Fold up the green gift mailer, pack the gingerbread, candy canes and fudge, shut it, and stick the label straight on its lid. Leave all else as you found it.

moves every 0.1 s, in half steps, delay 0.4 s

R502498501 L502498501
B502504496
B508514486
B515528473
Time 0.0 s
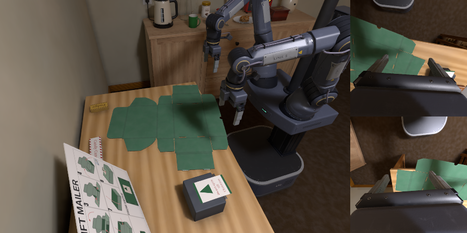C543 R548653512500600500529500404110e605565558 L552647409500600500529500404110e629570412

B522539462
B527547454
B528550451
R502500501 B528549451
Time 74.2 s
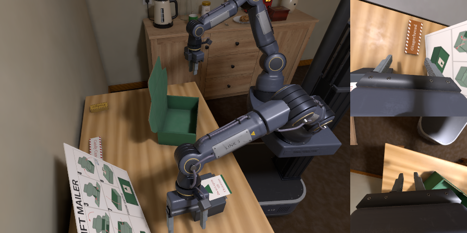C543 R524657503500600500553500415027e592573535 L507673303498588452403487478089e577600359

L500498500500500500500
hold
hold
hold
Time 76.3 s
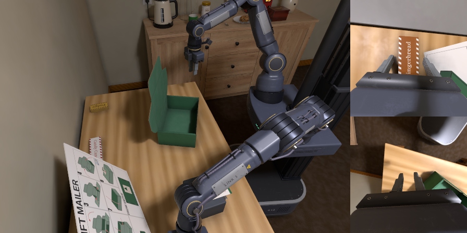C543 R524657503500600500553500415027e592573535 L506689287497586449402488485073e573614353

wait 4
L501496503
hold
hold
hold
L501456514
L501420531499502497500
R502498504 L497420561499504497500
L495448588499504497500
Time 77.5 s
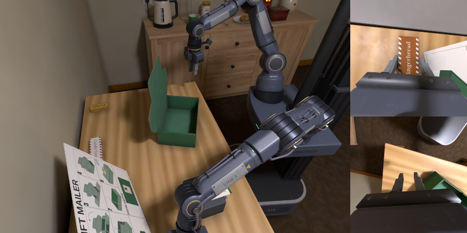C543 R524657503500600500553500415027e592573535 L506689287497586449402488485056e573614353

L493458598499506497500e512446535
L494458601501506498500
L495460599501506498500
L495460604501506498500
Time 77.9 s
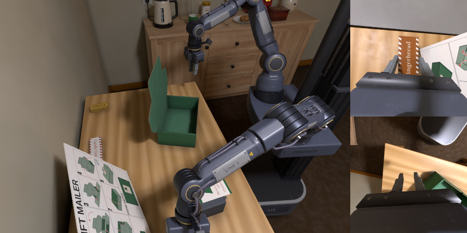C543 R524657503500600500553500415027e592573535 L505676296497586449401489487056e576602359

L495462604500504496500
L497468605500504496500
L500480607501506498500
L504490604501506498500
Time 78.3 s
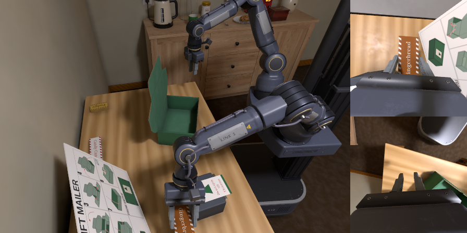C543 R524657503500600500553500415027e592573535 L504667317496586449401490491056e579591367

L505496605499506497500
L506500608500506496500
L507502606502506497500
L507502606501506498500
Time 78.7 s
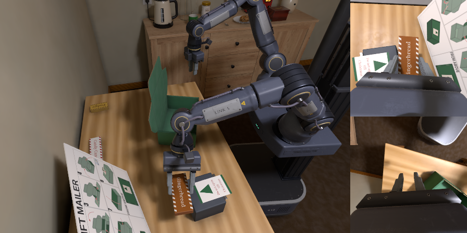C543 R524657503500600500553500415027e592573535 L503662340496586449400492495056e580585375

L508502609499506497500
L506502608499506497500
L505502605501504498500
L506502608501506498500
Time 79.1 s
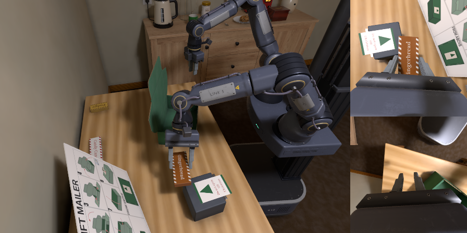C543 R524657503500600500553500415027e592573535 L504662360495586449400494499056e579583382

L507500606501506498500
L508502609500506496500e478514545
L506502604500506496500
L506502608501506498500
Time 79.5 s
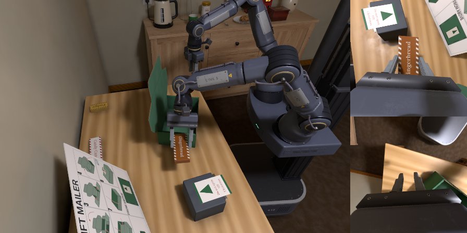C543 R524657503500600500553500415027e592573535 L504663383495586449400496503056e577582391

L506502608501506498500
L506502608501506498500
L507502606501506498500
L507500599501506498500
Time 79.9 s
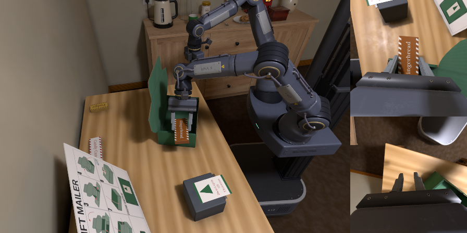C543 R524657503500600500553500415027e592573535 L506664409494586450400499509056e572585404

L506500561
L503500518
L501498498500500500500
L502498497
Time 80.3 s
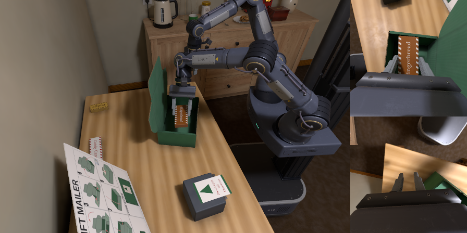C543 R524657503500600500553500415027e592573535 L506664430494587450401500512056e570588414

L502506497
L501540498
L501578498
L501598498
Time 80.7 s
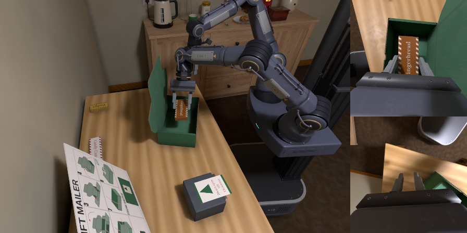C543 R524657503500600500553500415027e592573535 L507665438493587451401500514056e569591419

L503594499
L504564498
L504532498500500500515
L503510499
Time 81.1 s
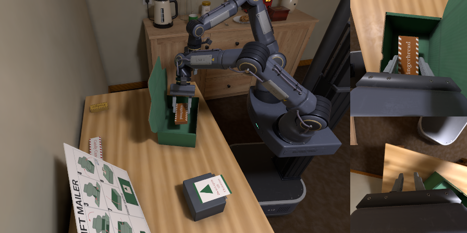C543 R524657503500600500553500415027e592573535 L507673438494587450401501514056e567594420

hold
hold
hold
hold
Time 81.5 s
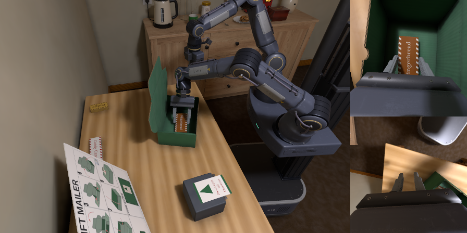C543 R525657503500600500553500415027e592573535 L507687438493586450401500514056e563599422

hold
hold
hold
L501498498
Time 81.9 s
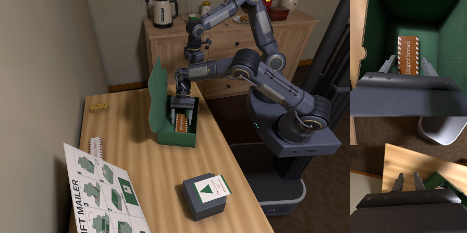C543 R524657503500600500553500415027e592573535 L507689438494586450401501514071e563600422

L500498496
hold
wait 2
L501452498
L502406497
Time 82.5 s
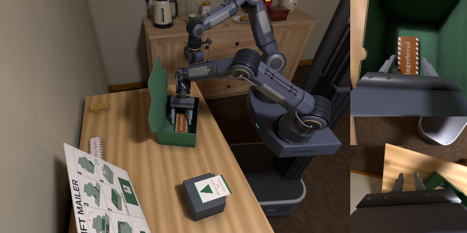C543 R524657503500600500553500415027e592573535 L507688437494586450401501514071e563600422

L510388494502498501500
L521400487503492502500e529456471
L543424470509476505500
L568454452516460509500
L583472442517450510500
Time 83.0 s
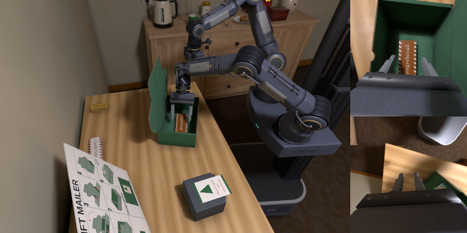C543 R524657503500600500553500415027e592573535 L507678437493586450401500514071e566595421

L588478441519448511500
L589480439520448509500
L592480438520448509500
L592480438520448509500
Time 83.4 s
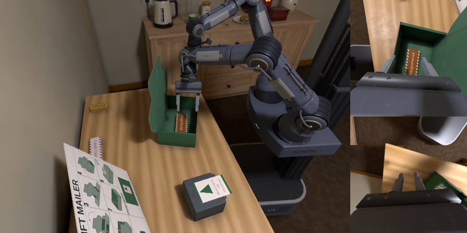C543 R524657503500600500553500415027e592573535 L515662431498589455400496497071e574584411

L588480441520450509500
L588480441520450509500
L582482446517452510500
L551488468510470506500
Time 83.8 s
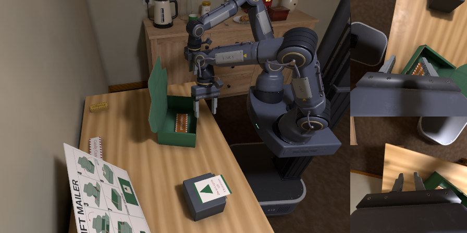C543 R524657503500600500553500415027e592573535 L534658419504595469409491459071e591571395

L519496488
L501500498
hold
R503496499
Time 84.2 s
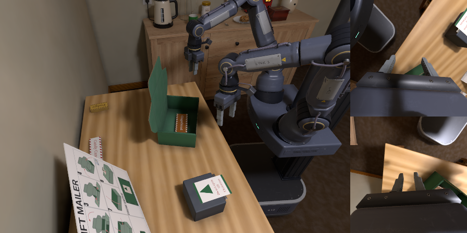C543 R524657503500600500553500415027e592573535 L553654406505599485431492428071e614565382

R503490499e498494503 L503490499500500500500e497492501
R503478499e496480502 L502476501e497478501
R503464499e497466501 L502464501e497464501
R501450498e500458500 L503452499e500458500
